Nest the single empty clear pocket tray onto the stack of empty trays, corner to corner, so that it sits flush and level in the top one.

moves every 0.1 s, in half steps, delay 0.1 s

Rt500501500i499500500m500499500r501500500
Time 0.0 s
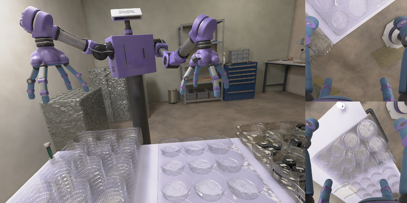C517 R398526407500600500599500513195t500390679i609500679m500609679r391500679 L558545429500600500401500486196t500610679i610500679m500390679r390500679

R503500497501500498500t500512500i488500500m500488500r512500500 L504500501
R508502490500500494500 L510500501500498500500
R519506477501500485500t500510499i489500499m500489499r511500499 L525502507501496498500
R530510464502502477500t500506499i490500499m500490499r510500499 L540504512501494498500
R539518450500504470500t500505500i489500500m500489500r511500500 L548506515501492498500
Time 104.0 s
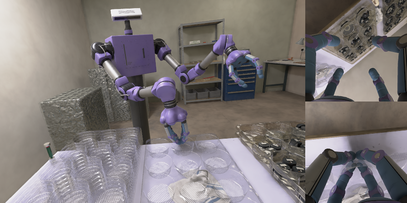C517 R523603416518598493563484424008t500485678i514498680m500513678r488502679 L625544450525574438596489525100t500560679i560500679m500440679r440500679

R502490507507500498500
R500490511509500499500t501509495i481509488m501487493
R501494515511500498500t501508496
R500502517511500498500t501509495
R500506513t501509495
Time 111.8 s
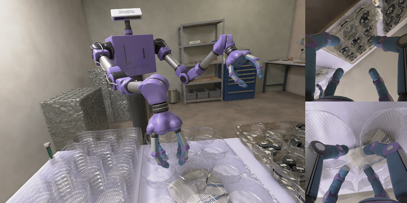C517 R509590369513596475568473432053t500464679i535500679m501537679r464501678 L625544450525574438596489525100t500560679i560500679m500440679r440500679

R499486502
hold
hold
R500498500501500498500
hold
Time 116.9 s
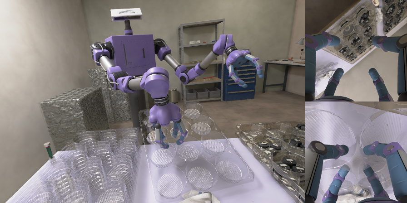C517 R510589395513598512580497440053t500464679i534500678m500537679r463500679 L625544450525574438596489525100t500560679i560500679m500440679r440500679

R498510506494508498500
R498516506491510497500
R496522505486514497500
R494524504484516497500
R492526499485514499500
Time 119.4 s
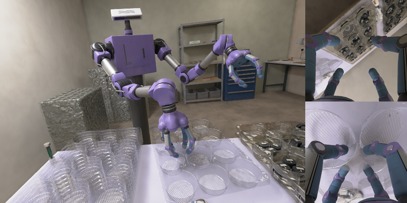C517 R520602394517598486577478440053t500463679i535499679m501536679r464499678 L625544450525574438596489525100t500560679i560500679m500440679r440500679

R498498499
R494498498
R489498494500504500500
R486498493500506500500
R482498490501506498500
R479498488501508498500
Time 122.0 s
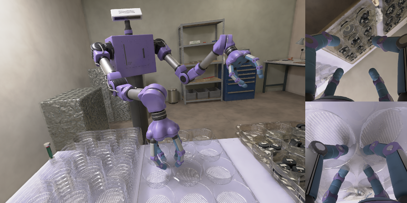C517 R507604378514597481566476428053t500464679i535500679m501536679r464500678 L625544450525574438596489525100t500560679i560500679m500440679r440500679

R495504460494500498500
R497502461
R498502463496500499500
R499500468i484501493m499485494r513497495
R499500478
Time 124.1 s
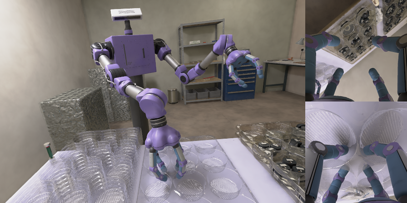C517 R507605368516596477565472429053t500464679i534500679m500536679r464499678 L625544450525574438596489525100t500560679i560500679m500440679r440500679

R530486523501500485500
R538488513499500485500
R542490502498500487500
R542494489500500489500
R533498478
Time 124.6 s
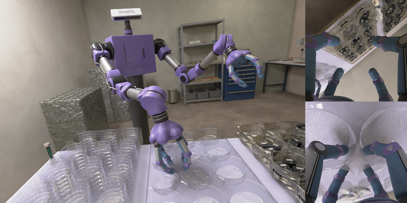C517 R516602372526594477562466429053t500464679i535500679m500536679r464500678 L625544450525574438596489525100t500560679i560500679m500440679r440500679

R508498471
R482496468
R462498470
R456498474
R456500480
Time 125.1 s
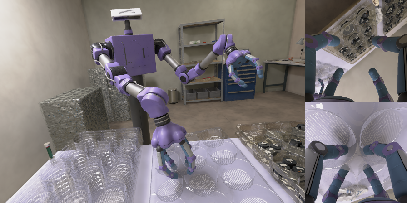C517 R514602365527594477561465429053t500464679i535500679m500536679r464500678 L625544450525574438596489525100t500560679i560500679m500440679r440500679

R462498482
R475498487
R484498490
hold
R498498499
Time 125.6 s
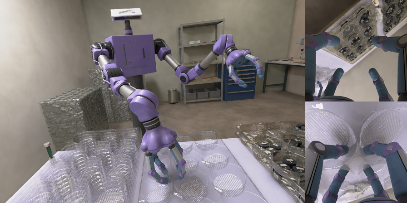C517 R506602361527594477561465429053t500464679i535500679m500536679r464500678 L625544450525574438596489525100t500560679i560500679m500440679r440500679

hold
hold
R501496503499500497500
R504494508499500496500
R505492515501500492500
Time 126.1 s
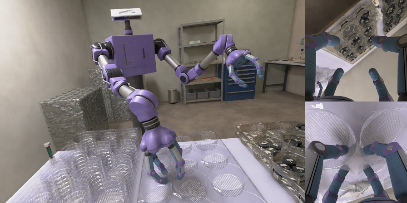C517 R506602362528593477561464429053t500464679i535500679m500536679r464500678 L625544450525574438596489525100t500560679i560500679m500440679r440500679

R510486520500500489500
R514484526500500487500
R520482528502500484500
R524482523502498484500
R526484517500498483500
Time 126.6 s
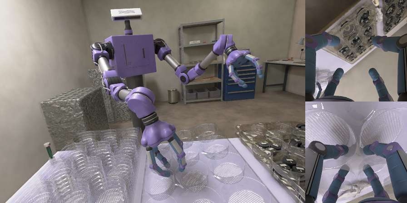C517 R510598368537590477557459429053t500464679i535500679m500536679r464500678 L625544450525574438596489525100t500560679i560500679m500440679r440500679

R530486512500498483500
R528490512501496485500
R529490508501494485500i483500492m500486495r512497496
R532490505501494485500
R537492498500496487500
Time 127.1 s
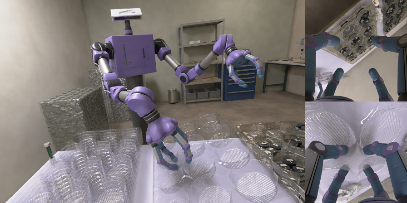C517 R518595371549585479554452431053t500464679i534500679m500536679r463500679 L625544450525574438596489525100t500560679i560500679m500440679r440500679

R538494494500496487500
R541496487500496487500
R535496478500498487500
R512498470
R485502465499500496500
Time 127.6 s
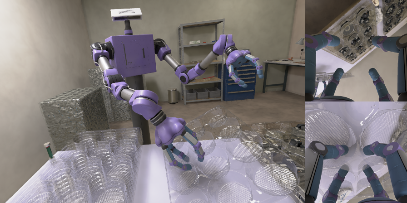C517 R529594368558579481551447432053t500464679i534500679m500536679r463499679 L625544450525574438596489525100t500560679i560500679m500440679r440500679

R463502466
R454502473
R451500476
R452498479
R459498484501502498500
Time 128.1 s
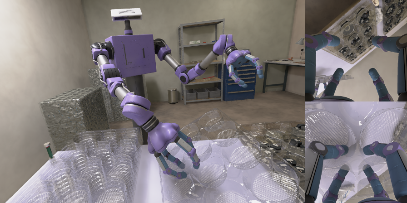C517 R518595360559579481550446432053t500464679i534500679m500536679r463500679 L625544450525574438596489525100t500560679i560500679m500440679r440500679

R467500486
R476500490503502499500
R486498493
hold
hold
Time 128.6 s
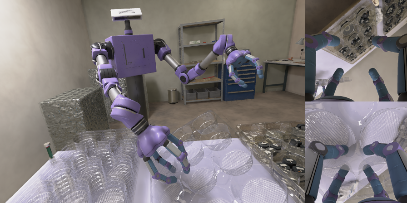C517 R512595357559579481549446432053t500464679i534500679m500536679r463500679 L625544450525574438596489525100t500560679i560500679m500440679r440500679

hold
hold
R497498501
hold
hold
hold
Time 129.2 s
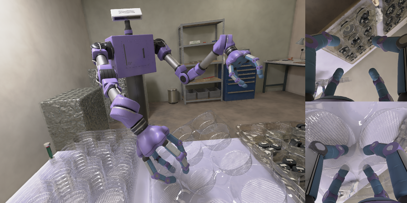C517 R511595357559579481549446432053t500464679i534500679m500536679r463500679 L625544450525574438596489525100t500560679i560500679m500440679r440500679

hold
R501498509
R502498518
R504498531
R506492542502500501500
R509482552502502507500
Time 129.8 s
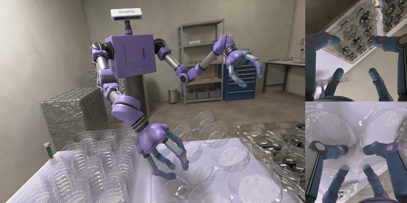C517 R512594363558579481550447431053t500464679i534500679m500536679r463499679 L625544450525574438596489525100t500560679i560500679m500440679r440500679

R509468552500502513500
R510460539500502513500
R507462522500500511500i484498493r513499495
R505472510501500509500
R504480506500500506500
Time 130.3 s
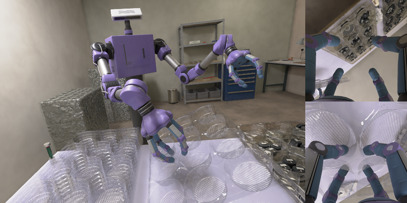C517 R514586372548585480554453431053t500464679i534500679m500536679r463499679 L625544450525574438596489525100t500560679i560500679m500440679r440500679

hold
hold
hold
R500498500
R500496500
R494490500499500502500
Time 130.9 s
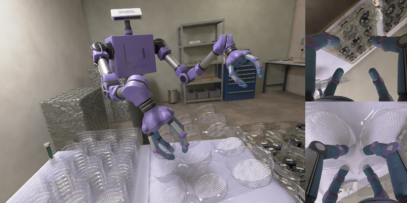C517 R514585373547586479555454431053t500464679i534500679m500536679r463499679 L625544450525574438596489525100t500560679i560500679m500440679r440500679

R485478501498500506500
R470460502499500510500
R454446505501500515500m502486494
R432444506500500519500
R415454506499500521500
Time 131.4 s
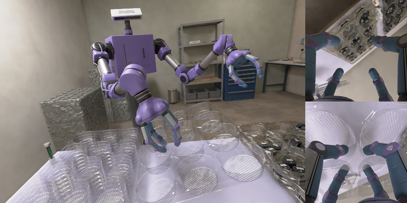C517 R503575373536591478560459431053t500464679i534500679m500536679r463500679 L625544450525574438596489525100t500560679i560500679m500440679r440500679

R402468508502500520500
R398478507500500517500
R396486508501502515500
R396490508502502513500
R394490507501500509500
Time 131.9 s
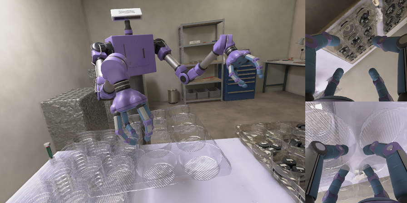C517 R476569375522595477565469431053t500464679i534500679m501536679r464500679 L625544450525574438596489525100t500560679i560500679m500440679r440500679

R394494507502500507500
R394498507502502507500
R394502507500502506500
R394506507501500504500
R394508507501500504500
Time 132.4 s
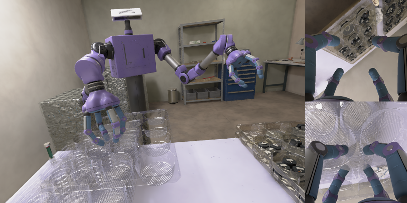C517 R447569377515596477566473430053t500464679i534499679m501536679r464500679 L625544450525574438596489525100t500560679i560500679m500440679r440500679

R396512506
R398516507501500503500
R407520506
R422522504
R444518502
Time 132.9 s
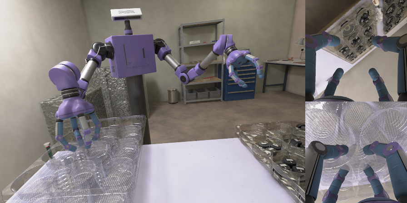C517 R422575378513597477567475430053t500464679i535499679m501536679r464500679 L625544450525574438596489525100t500560679i560500679m500440679r440500679

R466512501i484500493m500486494r512497496
R485506501
hold
hold
hold
R500506500501502498500
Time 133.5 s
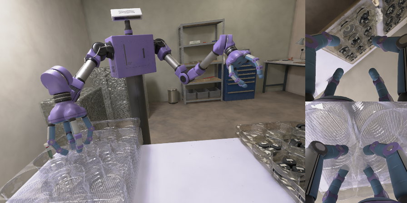C517 R417576378513597477567475430053t500464679i534500679m500536679r463499679 L625544450525574438596489525100t500560679i560500679m500440679r440500679

R500516500
R499522502
R499522502
R500522500
R500524500
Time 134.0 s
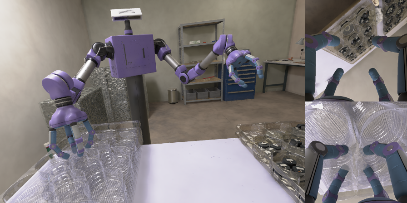C517 R417582378513597478566475429053t500464679i534500679m500536679r463499679 L625544450525574438596489525100t500560679i560500679m500440679r440500679

R500522500
R500518500
hold
hold
hold
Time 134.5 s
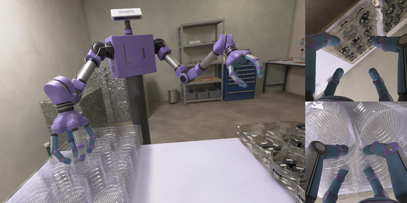C517 R417586378513597478566475429053t500464679i534500679m500536679r463499679 L625544450525574438596489525100t500560679i560500679m500440679r440500679

R500500500500500500500t500510496i488499495m500489496r509498497
Rt500503499i496500498m500496499r503499499
Rt500499500i501500500m500501500r499500500
Rt500497500i503500500m500503500r497500500
Rt500495500i505500500m500505500r495500500
Rt500495499i506500499m500505499r494500499
Ri505500500r497500500
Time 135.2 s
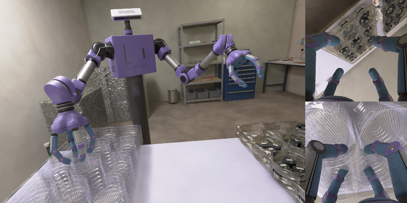C517 R417586378513597478566475429062t500459679i539500679m500540680r459500679 L625544450525574438596489525100t500560679i560500679m500440679r440500679

Rt500499500m500501500
Rt500495500i507500500m500506500r495500500
R500490500t500483500i518500500m500517500r483500500
R500476500t500472500i527500500m500526500r474500500
R500454500
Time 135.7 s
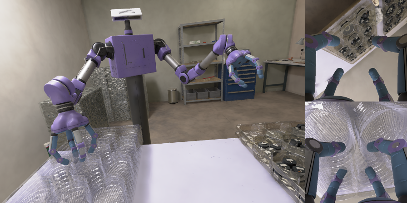C517 R417585378513597478566475429086t500446679i552500679m500552679r448500679 L625544450525574438596489525100t500560679i560500679m500440679r440500679

R500436500t500489500
R500428500
R501432498
R500448500
R500466500
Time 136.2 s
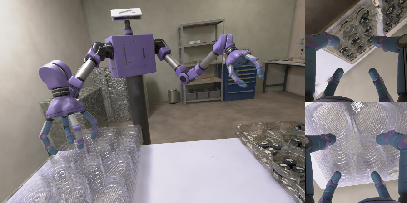C517 R417568378513597477566475430120t500430679i570500679m500569679r431500679 L625544450525574438596489525100t500560679i560500679m500440679r440500679

R500484500
hold
hold
hold
hold
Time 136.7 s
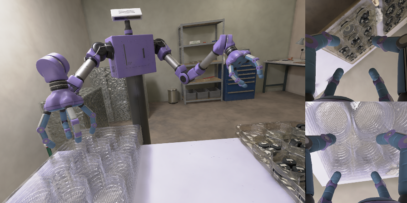C517 R417565378513597478566475429120t500430679i570500679m500569679r431500679 L625544450525574438596489525100t500560679i560500679m500440679r440500679

hold
hold
hold
hold
hold
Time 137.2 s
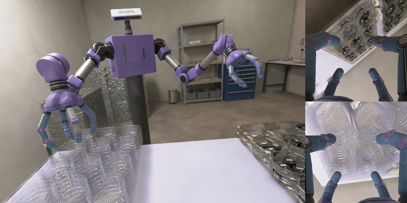C517 R417565378513597478566475429120t500430679i570500679m500569679r431500679 L625544450525574438596489525100t500560679i560500679m500440679r440500679

done
